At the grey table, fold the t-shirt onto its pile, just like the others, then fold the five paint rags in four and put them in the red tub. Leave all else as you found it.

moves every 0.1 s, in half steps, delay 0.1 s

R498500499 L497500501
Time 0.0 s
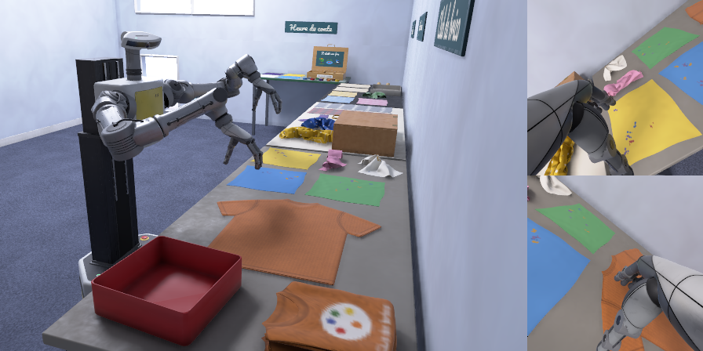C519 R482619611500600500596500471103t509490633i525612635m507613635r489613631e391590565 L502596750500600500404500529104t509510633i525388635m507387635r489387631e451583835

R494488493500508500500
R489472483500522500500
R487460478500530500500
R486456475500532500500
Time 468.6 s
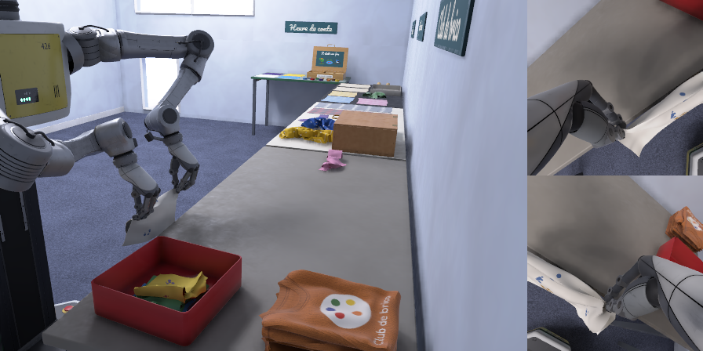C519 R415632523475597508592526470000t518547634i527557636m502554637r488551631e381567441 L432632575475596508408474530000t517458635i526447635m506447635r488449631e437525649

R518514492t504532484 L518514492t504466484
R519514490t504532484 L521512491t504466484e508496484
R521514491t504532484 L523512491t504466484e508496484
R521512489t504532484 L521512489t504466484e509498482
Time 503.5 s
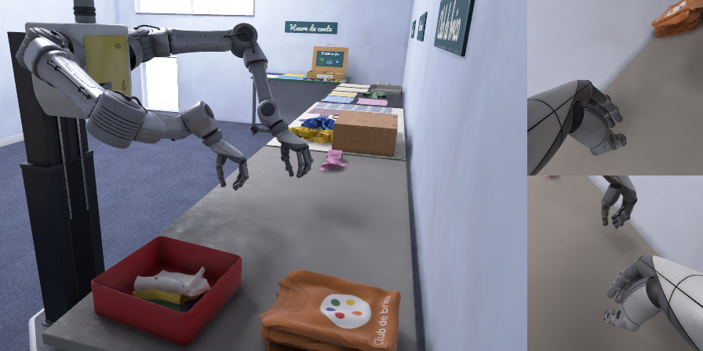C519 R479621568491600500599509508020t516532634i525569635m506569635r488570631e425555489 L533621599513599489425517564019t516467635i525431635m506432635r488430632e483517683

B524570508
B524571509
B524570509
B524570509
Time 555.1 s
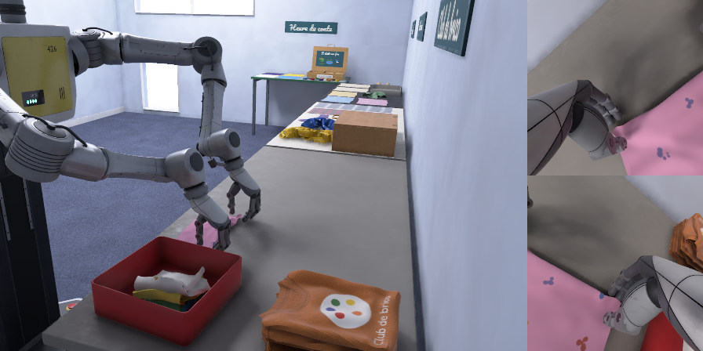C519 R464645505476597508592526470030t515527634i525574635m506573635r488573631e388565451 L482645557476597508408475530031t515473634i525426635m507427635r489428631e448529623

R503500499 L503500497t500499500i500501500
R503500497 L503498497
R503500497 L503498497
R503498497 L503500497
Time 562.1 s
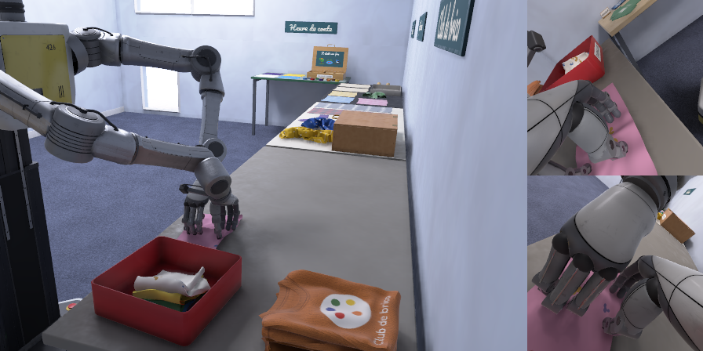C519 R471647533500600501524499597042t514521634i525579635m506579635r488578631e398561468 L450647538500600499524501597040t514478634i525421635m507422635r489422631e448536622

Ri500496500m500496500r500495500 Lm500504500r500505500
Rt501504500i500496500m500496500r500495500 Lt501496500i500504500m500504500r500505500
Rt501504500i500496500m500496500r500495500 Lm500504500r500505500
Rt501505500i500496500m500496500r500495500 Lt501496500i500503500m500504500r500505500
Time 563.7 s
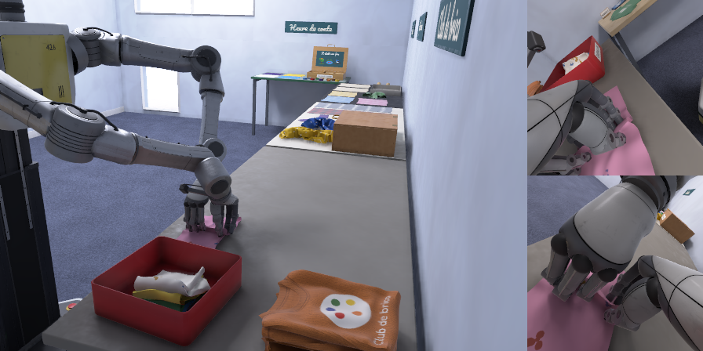C519 R471647533500600501524499597009t516534635i525559636m507559635r488552632e398561468 L450647538500600499524501597009t516465635i525437635m507443635r489448632e448536622

Rt500503500i500493498m500495500 Lt500498500i500505500m499506500
Rm500494499 Li500505500m499502499
Rt501510498i498496499m500498499 Li500505500
Rt503522493i496490496m499496497 Li500505500
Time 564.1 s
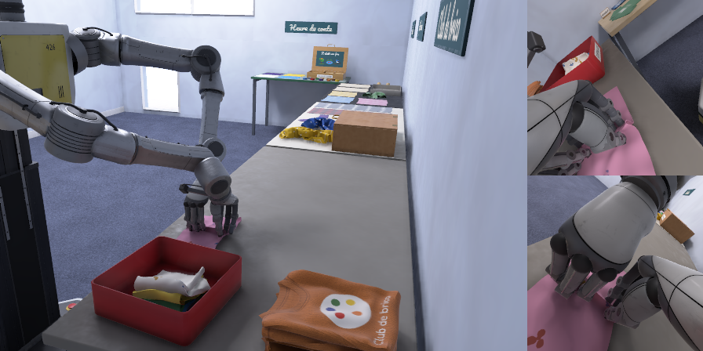C519 R471647533500600501524499597002t516535635i526554635m507554636r488551632e398561468 L450647538500600499524501597006t516466635i525442636m506445636r489448632e448536622

Rt504533486i495483492m499493495 Li500506499
Rt504535484i495481491m499490495 Lt501488497i499505498m500503499
Rt504535484 Lt503476492i497510495m500507497
Rt504534484 Lt504465486i495515492m499510495
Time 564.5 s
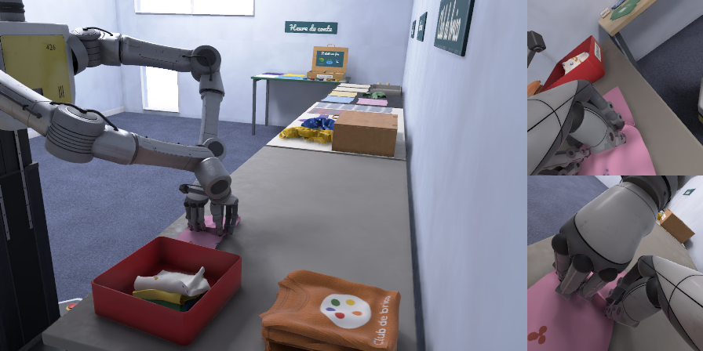C519 R471647533500600501524499597000t517539634i525553635m506555635r488551632e398561468 L450647538500600499524501597002t516464635i526446635m506445636r489448632e448536622

Rt504534485 Lt504465485i495516492m499511495
Rt504535484 Lt504467485
Rt504535484 Lt504468485i492513494
Rt504535484m500489494 L496510500t504467485m499511494
R497510501t504535484 Lt504467485
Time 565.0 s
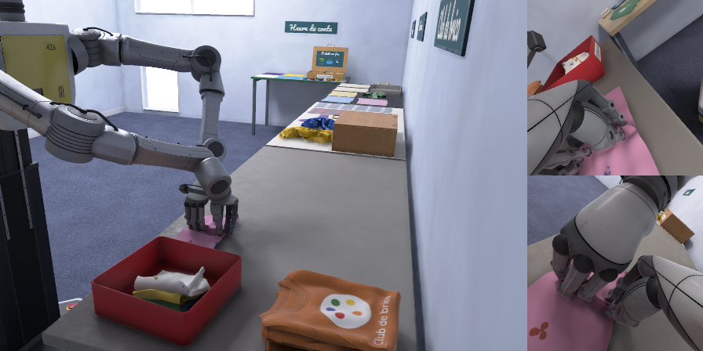C519 R471647533500600501524499597000t517539634i526553635m506555635r488551632e398561468 L450647538500600499524501597000t517460634i529448635m506446636r489448632e448536622

Rt504535484 L496510499t504467485i492514493
Rt504535484m498489495 Lt504468485
Rt504535484 Lt504468485
R497510501t504535484 L496510499t504468485i495517492
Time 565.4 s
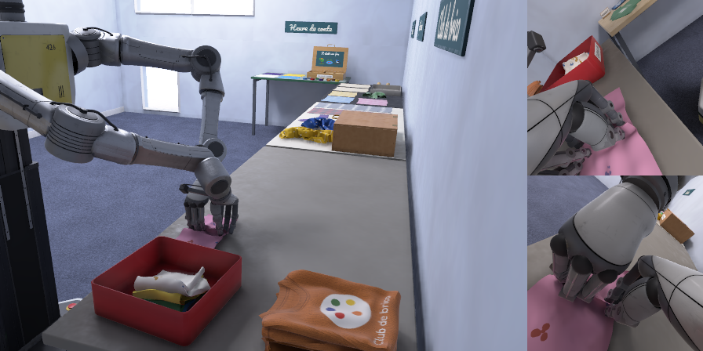C519 R471647534500600501524499597000t517539634i526552635m508555635r488551632e398561469 L450647538500600499524501597000t517459634i525446635m504446635r489448632e448536622

Rt504535484 Lt504468485
R497510501t504535484 Lt504468485i496518491
Rt504535484 Lt504468485i497519491
R497510501t504535484 Lt504468485
Rt504535484 L496510500t504469485
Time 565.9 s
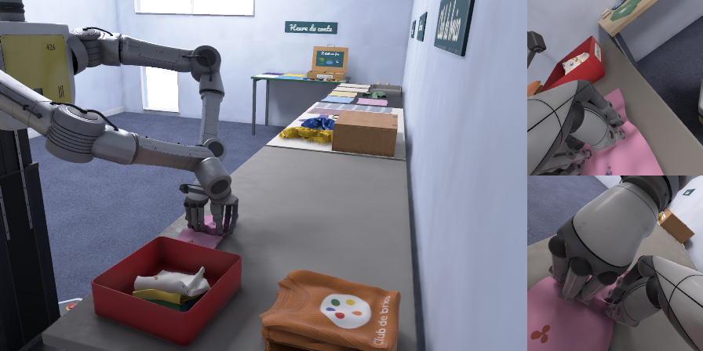C519 R471647534500600501524499597000t517539634i526552635m508555635r488551632e398562469 L450647537500600498524502597000t517459634i525445636m504447635r489449632e448536622

Rt504535484 Lt504469485
Rt504535484 Lt504469485
Rt504535484 Lt504469485
Rt504535484 Lt504469485
Rt504535484 Lt504469485
Rt504535484 Lt504469485
Rt504535484 Lt504469485
Rt504535484 Lt504469485
Rt504535484 Lt504469485
Rt504535484 Lt504469485
R497506501t504535484 L496506500t504469485
R497498501t504535484 L496500500t504469485
R497492501t504535484e506486500 L496492500t504469485
R496486499t504535484m498488494e506482496 L496486500t504469485
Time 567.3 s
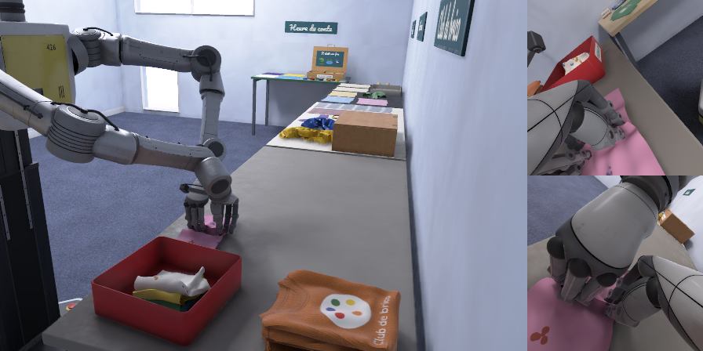C519 R471647534500600501524499597000t517539634i526552635m508556636r488551632e399560468 L450647537500600499524501597000t517458634i525445636m504447635r489449632e448535622

R496480499t504535484e502486494 L497482501t504469485
R496480499t504535484 L496482500t504469485
R496482499t504535484i493482491 L496482499t504469485
R496484499t504535484 L498484499t504469485
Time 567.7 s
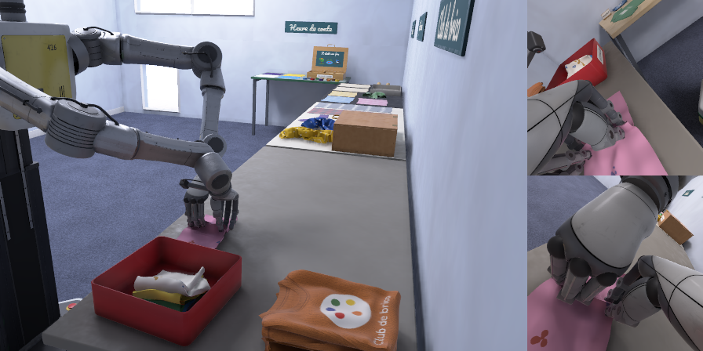C519 R471643534500600501524499597000t517539634i526553635m509555636r488551632e399557466 L450643538500600499524501597000t517458634i525445636m504447635r489449632e448532622

R498478499t504535484 L500478500t504469485
R498466499t504535484 L498466499t504469485
R496456500t504535484 L496458499t504469485
R496452499t504535484 L496454499t504469485
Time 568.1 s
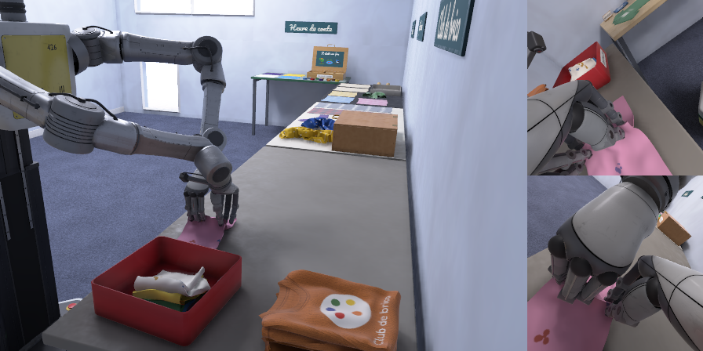C519 R471638534500600501524499597000t517539634i527552635m509556636r488551632e399555464 L450638538500600499524501597000t517458634i525445636m504447635r489449632e448527623

R496454499t504535484e506468489 L498456499t504469485
R498454499t504535484e505466491 L498456499t504469485
R498456499t504535484 L498456499t504469485
R498454499t504535484 L496454499t504469485
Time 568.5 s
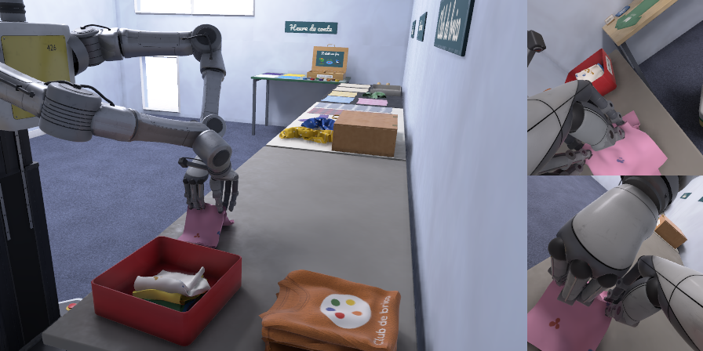C519 R471627534500600501524499597000t517539634i527552635m509556636r488551632e400546460 L450627537500600498524501597000t517458634i525445636m504447635r489449632e448516623

R496458499t504535484 L498458499t504469485
R500460494t504535484 L500462496500502500500t504469485
R501464492t504535484 L500464494t504469485
R501466492500502500500t504535484 L501464492t504469485
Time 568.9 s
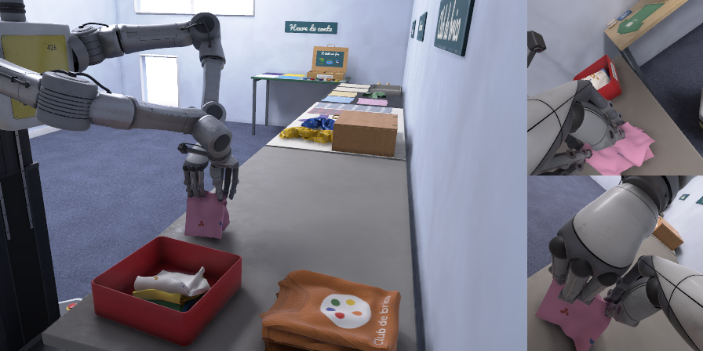C519 R471618534500600501524499597000t517539634i527552635m509556636r488551632e400542458 L450619537500600498524502597000t517458634i525445636m504447635r489449632e447509623

R501466492t504535484e503476497 L501466492502502501500t504469485
R501464492500502500500t504535484e503474497 L500466494t504469485
R502468484500502500500t504535484 L503470486500502500500t504469485
R505478465500504500500t504535484 L504476467500504500500t504469485
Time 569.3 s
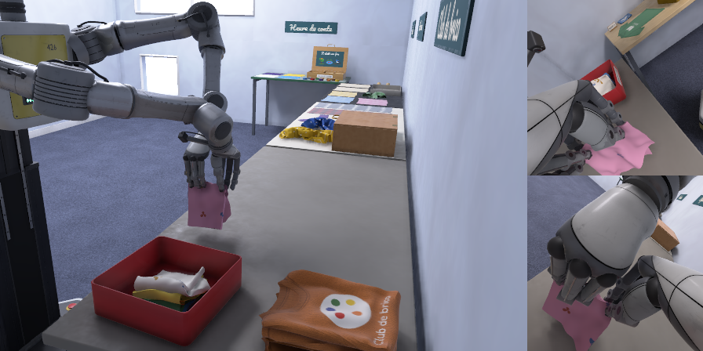C519 R472610532500600501526499597000t517539635i527552635m509556636r488551632e400536455 L451610536500600499526501597000t517458634i525445636m504447635r489449632e446500620

R508482452500504500500t504535484 L507482453500506500500t504469485
R505486446500504500500t504535484 L507486449t504469485
R505486446500504500500t504535484 L508486452500504500500t504469485
R506484451500504500500t504535484 L506484455500504500500t504469485
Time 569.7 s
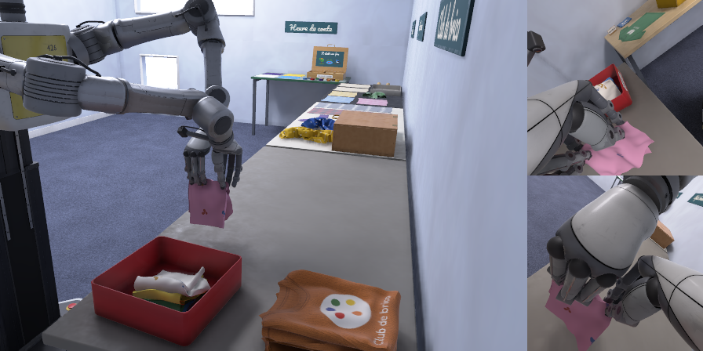C519 R474606522500600501529499596000t517539635i527552635m509556636r488551632e397534450 L453606526499600499529501596000t517458634i525445636m504447635r489449632e446497610

R506488451500506500500t504535484e489492483 L504488455500504500500t504469485
R503498448t504535484e492494486 L504498450498504499500t504469485
R502504443500504500500t504535484 L503504448498504499500t504469485
R502506445500504500500t504535484 L503506448501504498500t504469485
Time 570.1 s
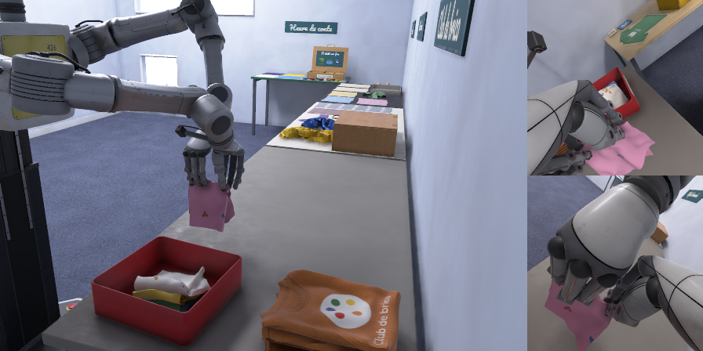C519 R475604512500600502532498595000t517539635i527552635m509556636r488551632e395533446 L455604517499600499532501595000t517458634i525445636m504447635r489449632e445497602

R502504443500506500500t504535484 L503506448501506498500t504469485
R502504445t504535484 L500506449t504469485
R497506452498504499500t504535484 L498506454498502499500t504469485
R491508462t504535484 L492508465498502499500t504469485
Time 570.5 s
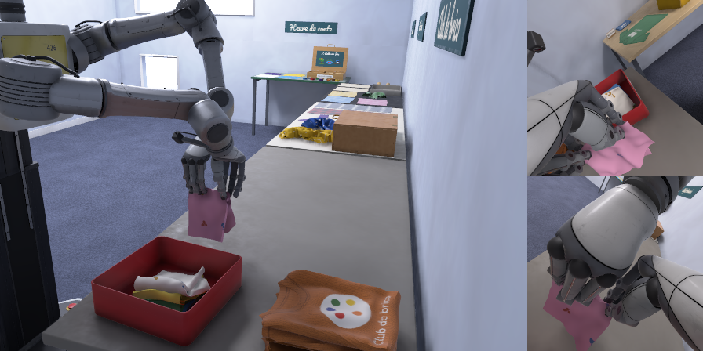C519 R476605500500600502535498594000t517539635i527552635m509556636r488551632e391534442 L456605505499600499535501594000t517458634i525445636m504447635r489449632e444499591

R487508472t504535484 L487510472t504469485
R487510473t504535484 L487510473t504469485
R490508481t504535484 L490508481t504469485
R495504492t504535484e503498503 L493504491t504469485
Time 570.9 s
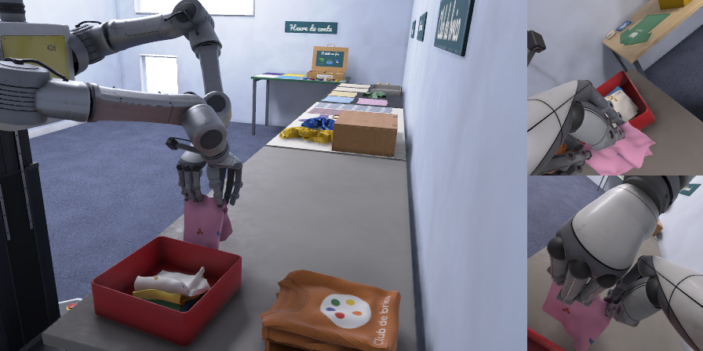C519 R474607492501600501536498593000t517539635i527552635m509556636r488551632e387536437 L454607497499600499536501593000t517458634i525445636m504447635r489449632e443502584

Rt504535484 Lt504469485
Rt504535484 Lt504469485
Rt504535484 Lt504469485
Rt504535484 Lt504469485
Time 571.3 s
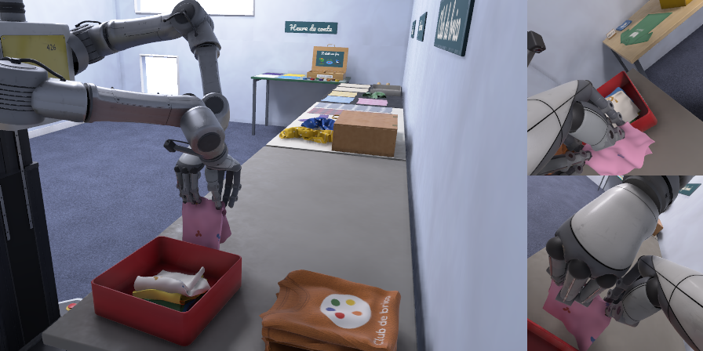C519 R474607491501600501536498593000t517539635i527552635m509556636r488551632e388535437 L454607497499600499536501593000t517458634i525445636m504447635r489449632e443503583

Rt504535484 Lt504469485
Rt504535484 Lt504469485
Rt504535484 Lt504469485
Rt504535484 Lt504469485
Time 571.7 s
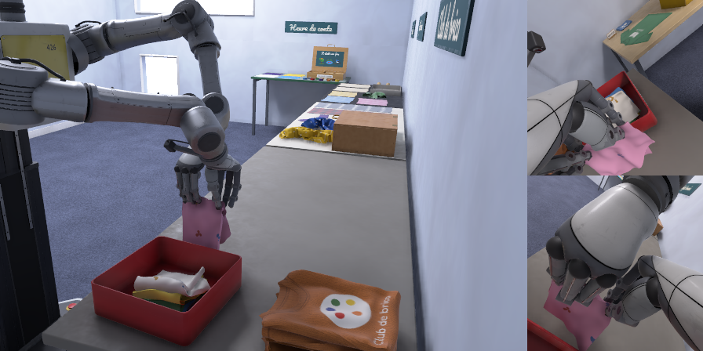C519 R474607491501600501536499593000t517539635i527552635m509556636r488551632e388535437 L454607497500600499536501593000t517458634i525445636m504447635r489449632e443503583

Rt504535484 Lt504469485
Rt504535484 Lt504469485
Rt504535484 Lt504469485
Rt504535484 Lt504469485
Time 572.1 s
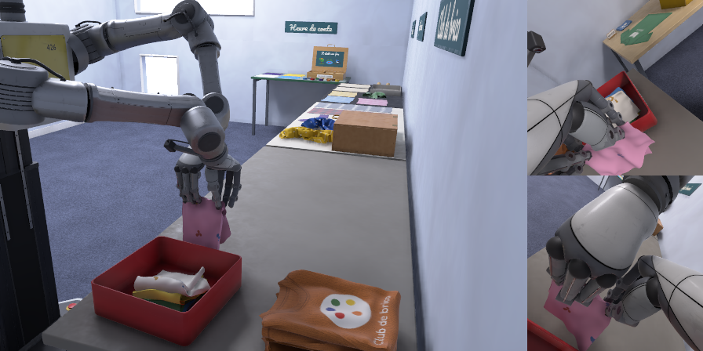C519 R474607491501600501536499593000t517539635i527552635m509556636r488551632e388535437 L454607497499600499536501593000t517458634i525445636m504447635r489449632e443503583

Rt504535484 Lt504469485 B500496500
Rt504535484 Lt504469485 B499486500
Rt504535484 Lt504469485 B499474500
Rt504535484 Lt504469485 B499469500
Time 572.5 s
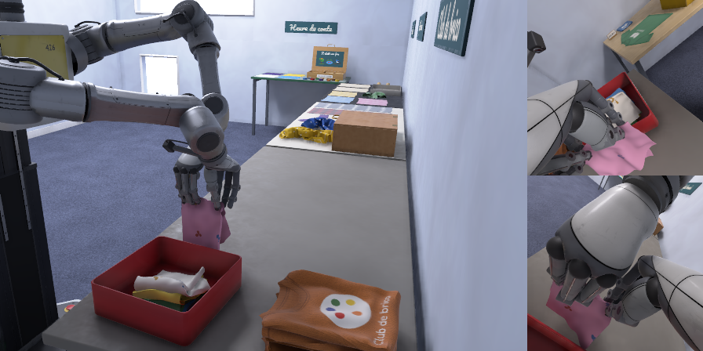C519 R472607487500600501536499593000t517539635i527552635m509556636r488551632e386535432 L452607493499600498536502593000t517458634i525445636m504447635r489449632e441503578

Rt504535484 Lt504469485 B499475500
R496502499t504535484 Lt504469485
Rt504535484 Lt504469485
Rt504535484 Lt504469485
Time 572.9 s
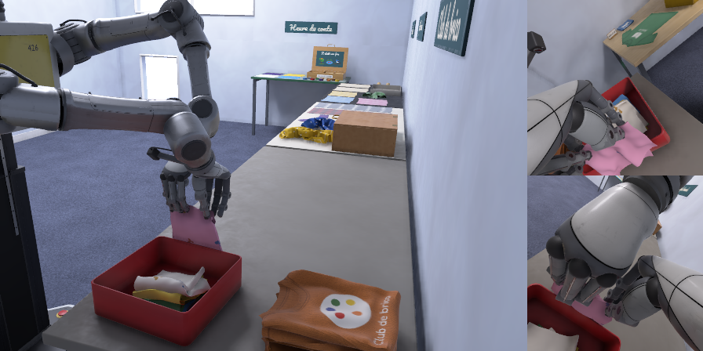C519 R469607478501600502536498593000t517539635i527552635m509556636r488551632e383535426 L448607483500600500536500593000t517458634i525445636m504447635r489449632e439503572

Rt504535484 Lt504469485
Rt504535484 Lt504469485
Rt504535484 Lt504469485
Rt504535484 Lt504469485
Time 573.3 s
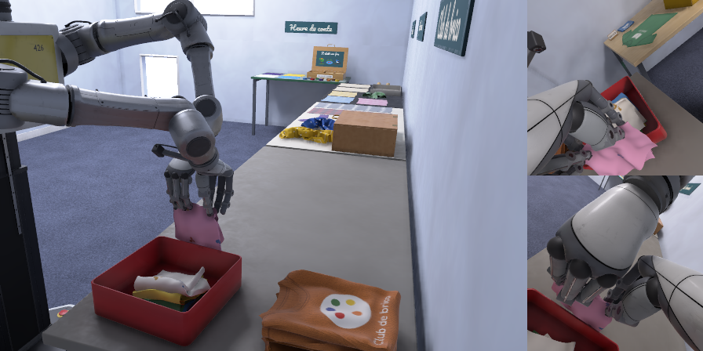C519 R470607480501600501536499593000t517539635i527552635m509556636r488551632e383535426 L450607486499600499536502593000t517458634i525445636m504447635r489449632e439503573

Rt504535484 Lt504469485
Rt504535484 Lt504469485
Rt504535484 Lt504469485
Rt504535484 Lt504469485
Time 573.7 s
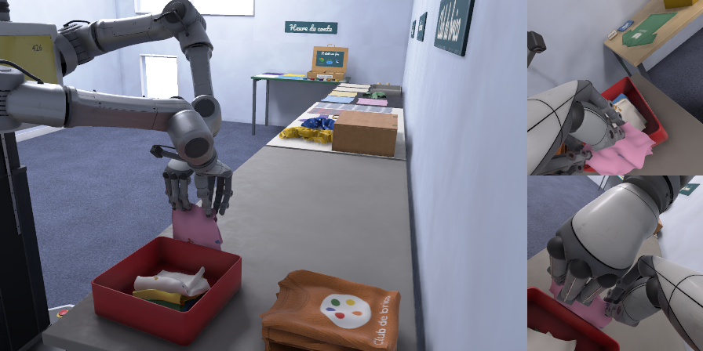C519 R470607480501600501536499593000t517539635i527552635m509556636r488551632e383535426 L449607486500600499536501593000t517458634i525445636m504447635r489449632e439503572

Rt504535484 Lt504469485
Rt504535484 Lt504469485
Rt504535484 Lt504469485
Rt504535484 Lt504469485
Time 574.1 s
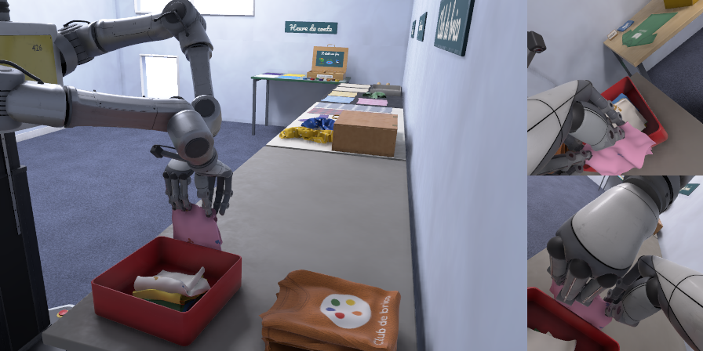C519 R469607480501600501536499593000t517539635i527552635m509556636r488551632e383535426 L449607485500600499536501593000t517458634i525445636m504447635r489449632e439503572

Rt504535484 Lt504469485
Rt504535484 Lt504469485
Rt504535484 Lt504469485
R496502500t504535484 L496502500t504469485
R493504491t504535484 L492504493t504469485
R489508483t504535484 L489508483t504469485
R489510479500502500500t504535484 L489510479500502500500t504469485
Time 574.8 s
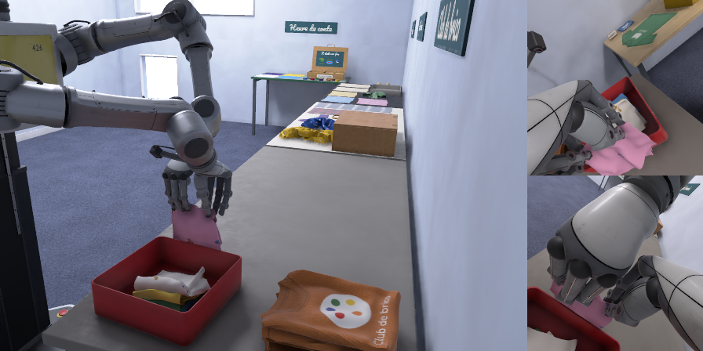C519 R469608478501600501536499593000t517539635i527552635m509556636r488551632e382536425 L449608484499600499536501593000t517458634i525445636m504447635r489449632e439503571

R490510477t504535484 L489512479t504469485
R490510477t504535484 L488512481t504469485
R487510478500502500500t504535484 L487510482t504469485
R487510478t504535484 L487510478500502500500t504469485
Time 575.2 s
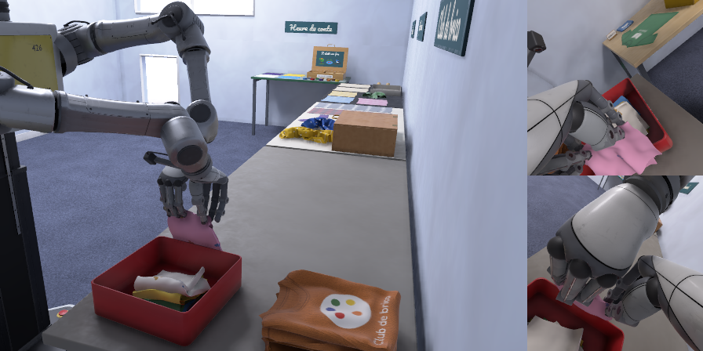C519 R467610473501600501537498593000t517539635i527552635m509556636r488551632e379537422 L447610479499600499537501593000t517458634i525445636m504447635r489449632e437506566

R487508473t504535484 L486510475t504469485
R487508472t504535484 L487510473t504469485
R485510471498502499500t504535484e491498490 L487508473t504469485
R487510472t504535484 L487508473498502499500t504469485
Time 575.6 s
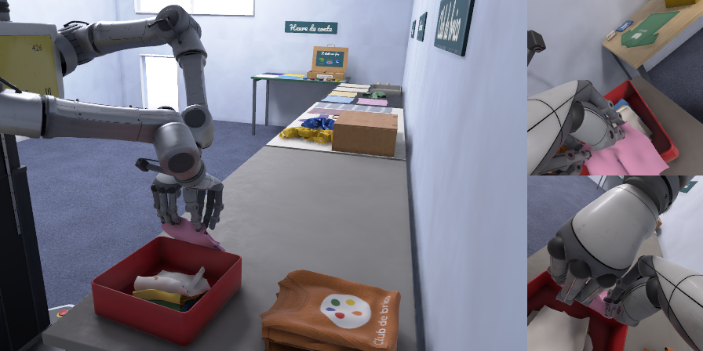C519 R465611468501600502538498593000t517539635i527552635m509556636r488551632e377538420 L445611474499600499538501593000t517458634i525445636m504447635r489449632e436508562

R487508472t504535484 L487508473t504469485
R487506473t504535484 L487508473t504469485
R487508473t504535484 L487508473t504469485
R487510473t504535484 L486510475t504469485
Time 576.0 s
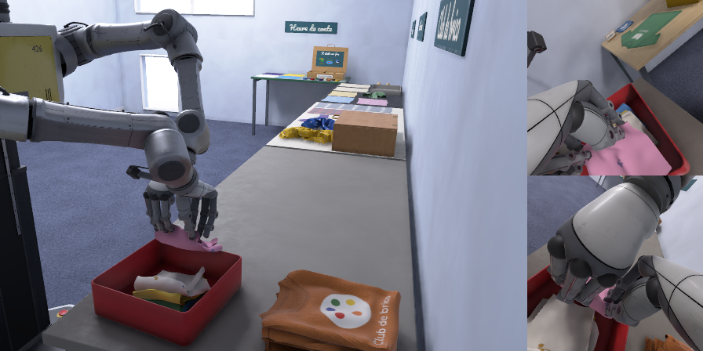C519 R462613461501600501539499592000t517539635i527552635m509556636r488551632e373538417 L442613468499600499539501592000t517458634i525445636m504447635r489449632e434511556

R487512473t504535484 L488512476t504469485
R488514476500502500500t504535484 L488514476t504469485e491528477
R490512477t504535484 L488512476t504469485e494534481
R488512476t504535484 L488512476t504469485e492530482
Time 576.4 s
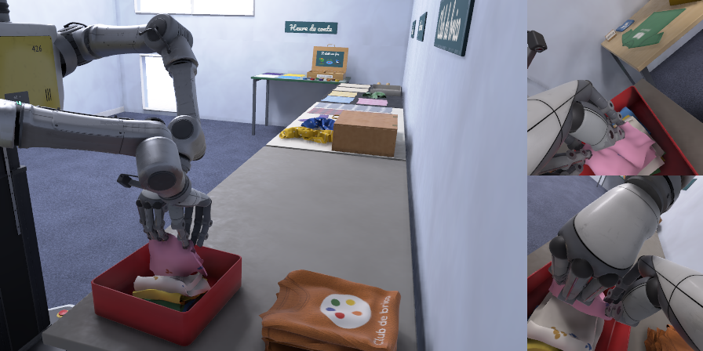C519 R459616454501600501539498592000t517539635i527552635m509556636r488551632e370540414 L439616461499600499539501592000t517458634i525445636m504447635r489449632e432516551

R488512476t504535484 L487512478t504469485e491530479
R488514476t504535484 L487514478t504469485
R491512479t504535484 L490514481t504469485
R490516481t504535484 L489516483t504469485
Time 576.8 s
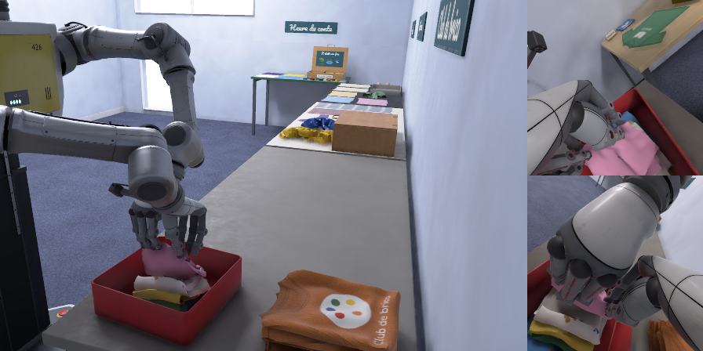C519 R458618449501600501539498592000t517539635i527552635m509556636r488551632e368540413 L438618456499600499539501592000t517458634i525445636m504447635r489449632e430520548

R490514481t504535484 L490512481t504469485
R489514483t504535484 L488514481t504469485e486528480
R490514481t504535484 L489514483t504469485e489532483
R491514484t504535484 L490516486t504469485e490534488
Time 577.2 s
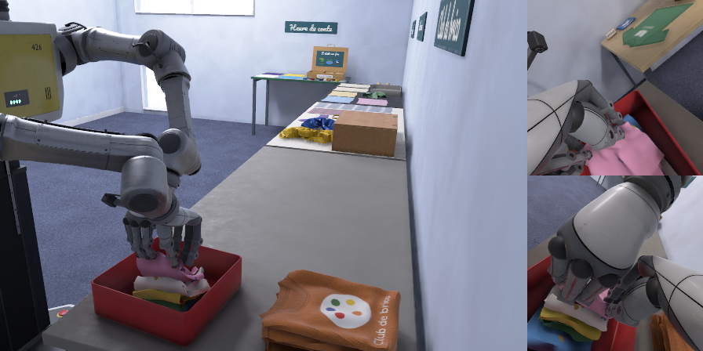C519 R456621445501600501539498592000t517539635i527552635m509556636r488551632e366543412 L436621451499600499539501592000t517458634i525445636m504447635r489449632e428524544

R492516486t504535484 L492514486t504469485e489530485
R492518486t504535484 L492518488t504469485e488534487
R492516486t504535484 L492516488t504469485e488534487
R492516486t504535484 L492518488t504469485e486534486
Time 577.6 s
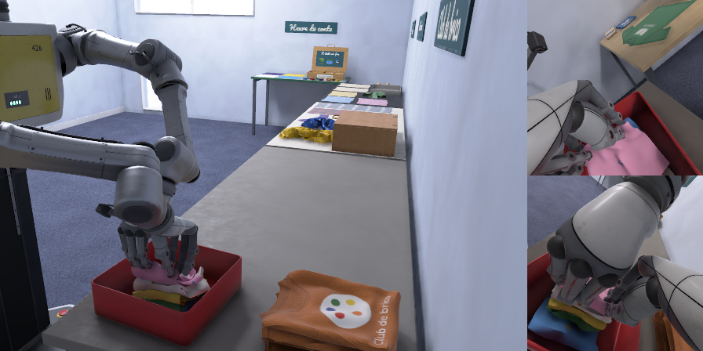C519 R454625441501600501539498592000t517539635i527552635m509556636r488551632e365545412 L434625447499600499539501592000t517458634i525445636m504447635r489449632e426530541

R492518488t504535484 L492518488t504469485e484534485
R493522491t504535484 L493520489t504469485e483538487
R495524492t504535484 L495524492t504469485e482540487
R494526493t504535484 L494526493t504469485e482542487
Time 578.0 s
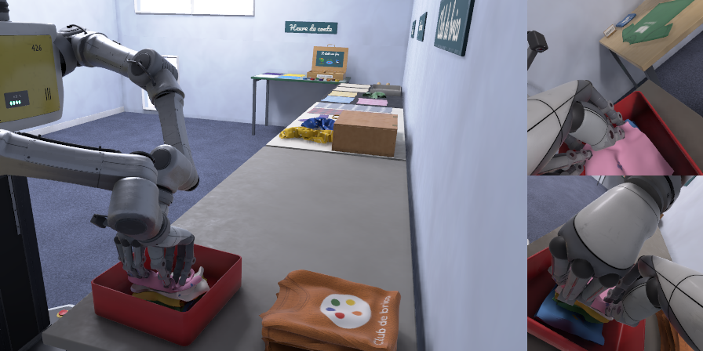C519 R453629437501600501539498592000t517539635i527552635m509556636r488551632e364548412 L433629444499600499539501592000t517458634i525445636m504447635r489449632e422539539

R496522494t504535484 L495524496t504469485e484542492
R497514497t504535484 L494514498t504469485
Rt504535484 Lt504469485
Rt504535484 Lt504469485
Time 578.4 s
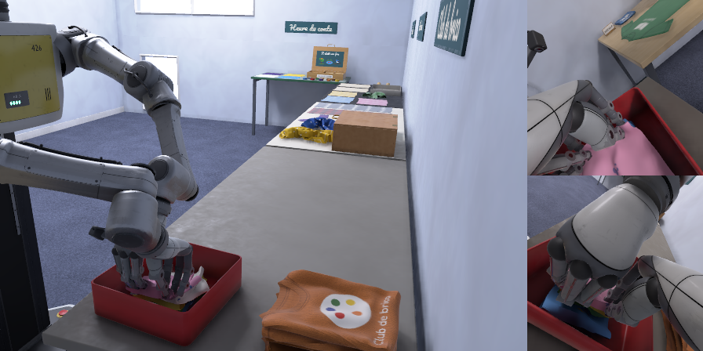C519 R452633436501600501539498592000t517539635i527552635m509556636r488551632e365550413 L432633442499600499539502592000t517458634i525445636m504447635r489449632e420544538

Rt504535484 L498500506t504469485
Rt504535484 Lt504469485
Rt504535484 Lt504469485
Rt504535484 Lt504469485
Rt504535484 Lt504469485
Rt504535484 L498500506t504469485
Rt504535484 Lt504469485
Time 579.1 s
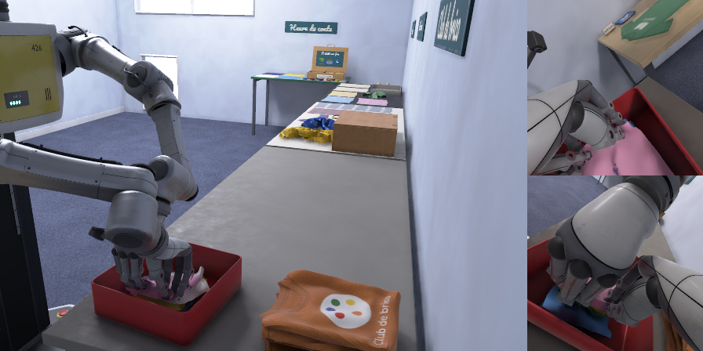C519 R452633436501600501539499592000t517539635i527552635m509556636r488551632e365550413 L432633442499600499539502592000t517458634i525445636m504447635r489449632e421544538

Rt504535484 L498498506t504469485
Rt504535484 Lt504469485
Rt504535484 Lt504469485
Rt504535484 Lt504469485
Rt504532486i494485493m497490495r500502500 Lt503472487i496516492m502509495r500498500
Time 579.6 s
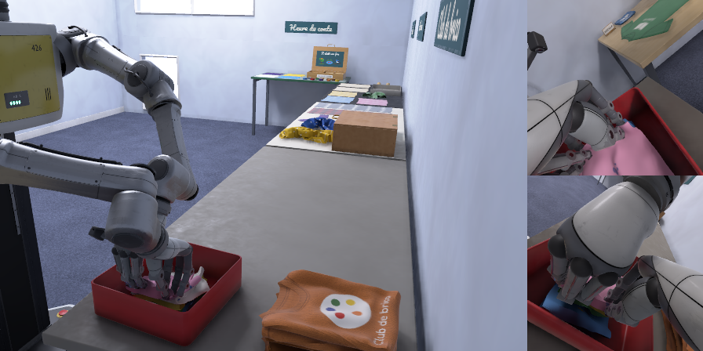C519 R452633436501600501539499592000t517539635i527552635m509556636r488551632e365550413 L432633443499600499539502592000t517458634i525445636m504447635r489449632e421543538

R497502501t502517493i497497497m498499497r500508500 L497502503t501486494i498504497m502500498r500496500
Rt500500499i499510500m499509499r500512500 Lt499503499i502490500m502488500r500486500
Rt499492500i500514500m499512500r500515501 Lt498510501i503489500m501485501r500488500
Rt498490501i499514500m499512501r500511500 Lt498513502i501490499m500487500r500492499
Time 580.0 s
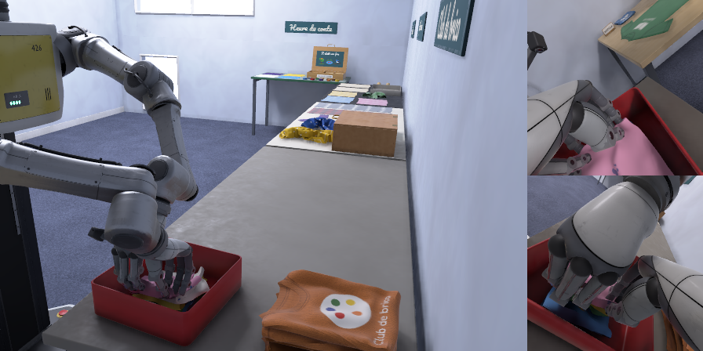C519 R452633436501600501539499592003t517541633i525559635m507561635r488561631e364550413 L432633442499600499539502592003t517458633i524438636m506439635r489439632e421544538

Ri500508500m499506501 Lt499508502i500495500m500494500r500494500
Rt500498500i500502500m500502500 Lt500502500m500499500
Rm500499500 Lm500501500r500497500
Ri500499500
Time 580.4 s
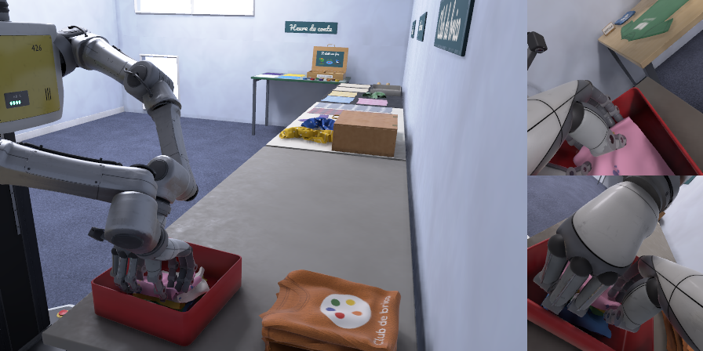C519 R452633436501600501539499592021t516532634i525569635m506569635r488570631e365550413 L432633443499600499539502592021t515468634i525431636m507430636r489431632e421543538

L499502504e494516498
R499502502 Le496520500
L497502503
R497502503
